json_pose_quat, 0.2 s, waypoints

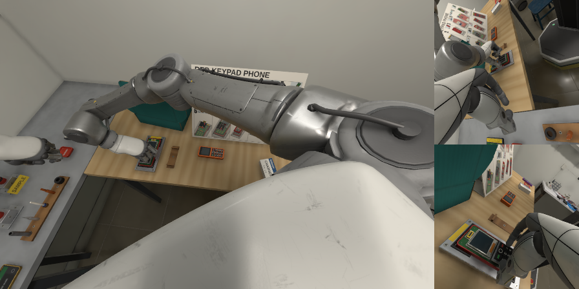R 513 79 834, 3 -3 -100, -59 -81 0, 17, tips 16 27 123, 18 74 124, 7 47 71, -11 45 64. L 563 339 957, 29 18 -94, 16 96 24, 2, tips 17 -37 122, 19 -64 124, 7 -47 81, -11 -43 71. Base. Head -29 60. Camera 114 -29 1441, 43 -24 -87, -48 -87 0
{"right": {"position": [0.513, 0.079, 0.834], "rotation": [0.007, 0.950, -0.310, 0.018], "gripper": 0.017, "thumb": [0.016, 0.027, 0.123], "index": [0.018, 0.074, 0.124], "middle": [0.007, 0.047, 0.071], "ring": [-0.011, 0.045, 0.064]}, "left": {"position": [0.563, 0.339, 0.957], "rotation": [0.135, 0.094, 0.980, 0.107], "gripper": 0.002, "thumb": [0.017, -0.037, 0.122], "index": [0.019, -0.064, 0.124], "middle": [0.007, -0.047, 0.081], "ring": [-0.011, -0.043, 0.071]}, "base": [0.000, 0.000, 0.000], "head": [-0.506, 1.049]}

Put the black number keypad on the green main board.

{"right": {"position": [0.512, 0.079, 0.833], "rotation": [0.016, 0.950, -0.310, 0.034], "gripper": 0.002, "thumb": [0.017, 0.032, 0.122], "index": [0.018, 0.069, 0.123]}, "left": {"thumb": [0.018, -0.038, 0.122]}}
